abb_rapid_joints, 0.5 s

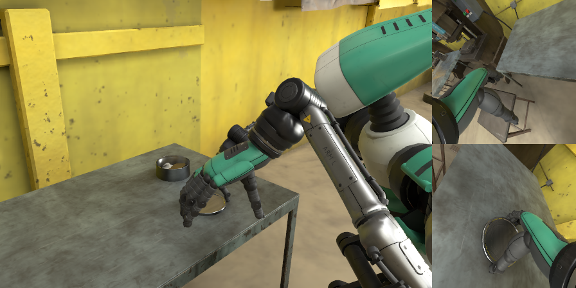R joints 69 82 -53 130 55 -52 33, 543 -244 607, 2 -4 -100, 93 36 1, 96, tips 15 -19 119, 21 114 119, 4 116 119, -12 113 119, -28 109 99. L joints 116 61 -53 130 76 -102 62, 523 180 847, 0 0 -100, -100 0 0, 96, tips 15 12 123, 21 -106 124, 4 -106 125, -13 -107 122, -28 -104 102. Torso joints 13. Camera 563 713 1185, -4 -93 -37, -100 3 2
T_ROB_R: MoveAbsJ [69.5,82.0,-53.0,130.4,55.1,-52.4,33.1], vmax, fine, tool0;
T_ROB_R: g_MoveTo 96.0;
T_ROB_R: Set_thumb [14.7,-19.1,118.9];
T_ROB_R: Set_index [21.0,114.0,118.8];
T_ROB_R: Set_middle [3.6,116.1,119.0];
T_ROB_R: Set_ring [-12.4,112.9,118.8];
T_ROB_R: Set_little [-28.0,109.3,98.9];
T_ROB_L: MoveAbsJ [115.9,60.8,-52.9,130.3,75.6,-102.1,61.7], vmax, fine, tool0;
T_ROB_L: g_MoveTo 96.0;
T_ROB_L: Set_thumb [15.1,12.0,123.1];
T_ROB_L: Set_index [21.1,-105.7,124.2];
T_ROB_L: Set_middle [4.0,-106.2,125.3];
T_ROB_L: Set_ring [-12.5,-106.9,121.6];
T_ROB_L: Set_little [-28.1,-104.4,102.2];
Set_torso [12.5];

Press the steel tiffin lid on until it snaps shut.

T_ROB_R: MoveAbsJ [69.7,82.4,-52.5,130.7,55.6,-52.4,33.1], vmax, fine, tool0;
T_ROB_R: Set_thumb [13.9,-7.6,122.0];
T_ROB_R: Set_index [21.0,107.4,121.3];
T_ROB_R: Set_middle [3.6,111.6,121.2];
T_ROB_R: Set_ring [-12.4,109.6,119.8];
T_ROB_R: Set_little [-27.9,107.3,100.2];
T_ROB_L: MoveAbsJ [116.0,60.8,-52.8,130.3,75.6,-102.2,61.7], vmax, fine, tool0;
